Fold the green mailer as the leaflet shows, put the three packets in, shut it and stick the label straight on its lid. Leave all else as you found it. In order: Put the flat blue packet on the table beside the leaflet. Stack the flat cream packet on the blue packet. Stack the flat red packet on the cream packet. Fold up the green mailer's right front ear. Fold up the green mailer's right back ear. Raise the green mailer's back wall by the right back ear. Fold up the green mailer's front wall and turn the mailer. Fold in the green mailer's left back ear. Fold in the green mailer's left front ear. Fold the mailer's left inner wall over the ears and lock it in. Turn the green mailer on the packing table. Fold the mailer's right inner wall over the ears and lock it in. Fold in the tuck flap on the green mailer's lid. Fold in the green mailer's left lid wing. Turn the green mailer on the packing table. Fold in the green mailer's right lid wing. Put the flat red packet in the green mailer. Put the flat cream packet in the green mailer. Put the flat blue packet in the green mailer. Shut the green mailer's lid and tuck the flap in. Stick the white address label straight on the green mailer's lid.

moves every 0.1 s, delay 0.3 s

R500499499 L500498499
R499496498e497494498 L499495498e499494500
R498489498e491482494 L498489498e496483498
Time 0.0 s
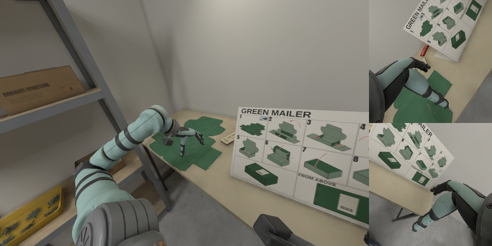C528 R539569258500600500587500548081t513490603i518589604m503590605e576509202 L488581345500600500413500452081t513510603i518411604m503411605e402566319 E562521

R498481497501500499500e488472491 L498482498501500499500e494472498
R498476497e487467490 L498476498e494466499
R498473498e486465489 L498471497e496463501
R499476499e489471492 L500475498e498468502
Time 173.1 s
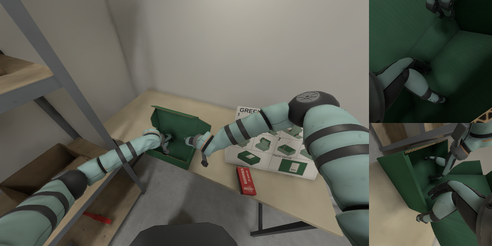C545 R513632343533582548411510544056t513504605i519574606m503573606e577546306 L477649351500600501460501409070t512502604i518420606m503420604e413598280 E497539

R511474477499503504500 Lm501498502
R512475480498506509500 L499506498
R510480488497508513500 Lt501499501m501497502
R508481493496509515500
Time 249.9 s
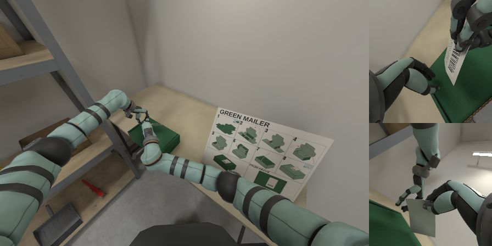C545 R454610354478553582486415551000t513535604i517543605m504543605e537604280 L441623373492599491435488425021t513477605i518445605m504444605e408573291 E497539

R506513488498500505500
R506514489498500505500
R505516490499500505500
R503516492499500505500e500503497
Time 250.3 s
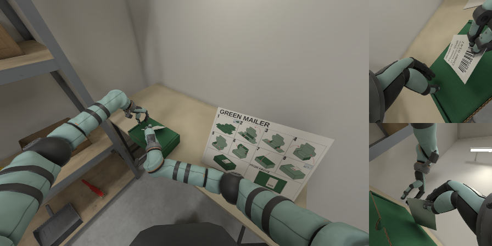C545 R456616350475553581491415552000t513535604i518544605m504543605e540606280 L441623373493599491435488425021t513477605i518445605m504444605e408573291 E497539

R502515494499500504500e499499501
R501509497499500502500e499498502
R501502498
hold
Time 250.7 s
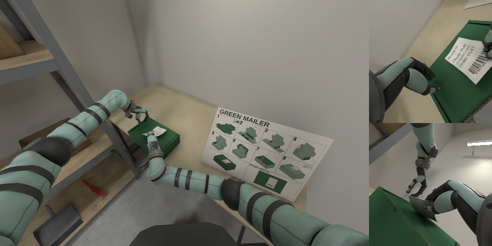C545 R457624347471552580498416554000t513535604i518544605m504543605e541609277 L441623373493599491435488425021t513477605i518445605m504444605e408573291 E497539

hold
hold
hold
R502498500
R503498500
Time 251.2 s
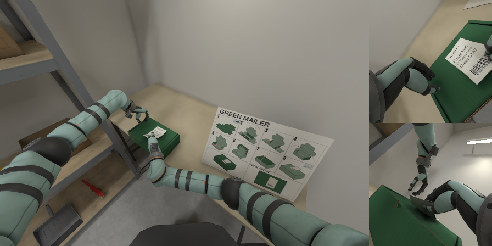C545 R457626346470552580498416555000t513535604i518544605m504543605e541609277 L441623373493599491435488425021t513477605i518445605m504444605e408573291 E497539

hold
hold
R502499499500500503500 L515498493
R503501499500500506500 L529498487
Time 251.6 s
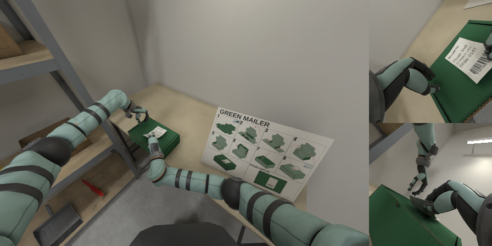C545 R458626346470553580498416555000t513535604i518544605m504543605e542609277 L441623373493599491435488425021t513477605i518445605m504444605e408573291 E497539

R504501500500499506500 L533499484
R504500500500499506500 L533500483
R504501500500500507500 L531503482
R503501500500500506500 L527505481
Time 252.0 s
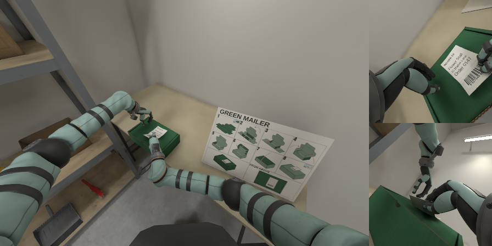C545 R458626346467551579503416555000t513535604i518544605m504543605e542609276 L449623370492599491435488425021t513477605i518445605m504444605e408574290 E497539

L516502488
R501499499500500501500 L505499496
hold
hold
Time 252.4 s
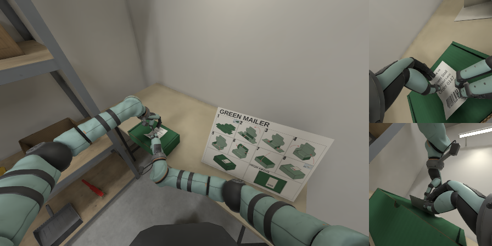C545 R459627347462548579510417555000t513535604i518544605m504543605e542610276 L461625363492599491435488425021t513477605i518445605m504444605e408576289 E497539

L501498499
L501498499500499500500
Rt500505498i500498499 L501502498
Rt500503499m500498499 L502510498
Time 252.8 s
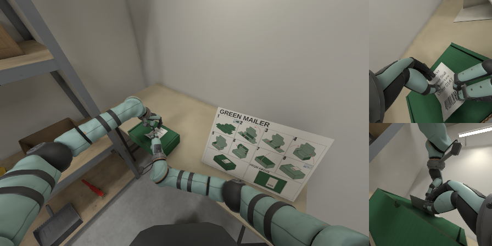C545 R459627347462548579510417555000t513535604i518544605m504543605e542610275 L462625362492599491435488425021t513477605i518445605m504444605e408577289 E497539

R501498499i500499500 L502514498
Rt500502499i499497499 L502513497
Rm500499500 L502508498
Rt500502499
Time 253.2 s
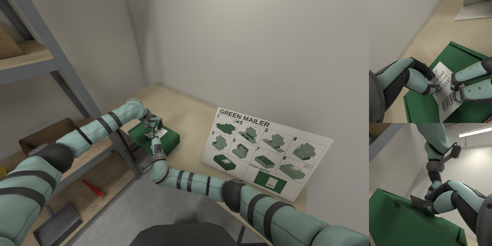C545 R459627347462548579510417555000t513534604i518544605m504543605e542610275 L462628362493599491436488424021t513477605i518445605m504444605e408578289 E497539

Rt500501500i500499500 Li500495501
Rt500501500i501501500m500500499 L499505499
Rt500499500i501502500m500501499 Li500493502m499497502
Ri500503500m500502500 Li500492502m499496502
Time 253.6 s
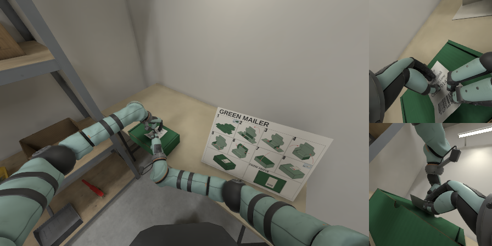C545 R459627347462548579510417555000t513533604i517544605m504543605e542610276 L462630363493599491435489424018t513477605i518449604m504446604e409580289 E497539

Rt501498499i500503500m500503500 Li501491502
Rt501498499i500504500m500504500 Li501490503m499495503
Rt501493500i500507500m500508500 Li501489503
Rt500492500 Li501489503m499495503
